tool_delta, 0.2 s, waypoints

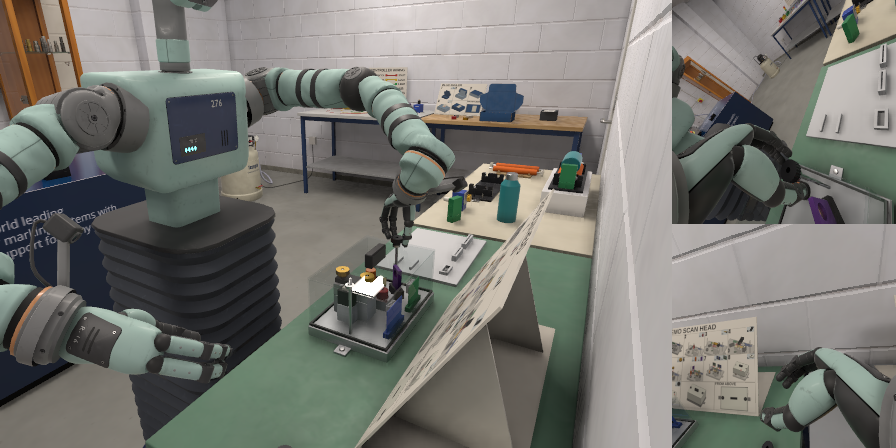R -134 258 344, 54 57 62, 75 0 -66, 35, tips 13 15 104, 20 63 105, 6 63 105. L 120 335 797, 0 100 0, 44 0 -90, 35, tips 13 -15 105, 20 -63 105, 5 -63 105. Base. Camera 469, -1 36 93, 100 2 0

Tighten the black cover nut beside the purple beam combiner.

R500500500500500500501t500500500i500501500m500500500 L500500500500500500492t500494500i500504501m500504501 B500500500
